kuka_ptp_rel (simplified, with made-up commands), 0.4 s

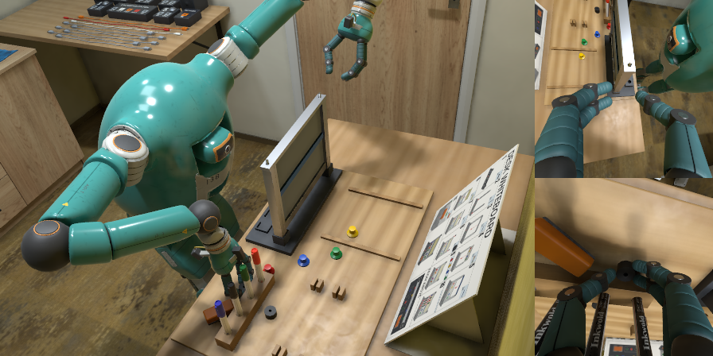R joints 86 97 -76 137 80 -65 -40, 382 -289 31, 18 5 -98, -26 97 0, 22, tips 0 -20 146, 12 20 147, -12 20 146. L joints 135 91 -96 94 -28 91 -149, 422 229 322, -20 -60 -77, -98 12 16, 32, tips 0 25 145, 12 -24 146, -12 -24 146. Torso joints 430. Base. Camera 901 -824 980, -45 61 -65, 86 48 -14

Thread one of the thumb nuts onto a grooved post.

R: GRIP(4.9)
R: SET_thumb({thumb_x 0.0, thumb_y 8.3, thumb_z -3.9})
R: SET_index({index_x 0.0, index_y -5.9, index_z -2.5})
R: SET_middle({middle_x 0.0, middle_y -5.6, middle_z -1.5})
L: GRIP(31.8)
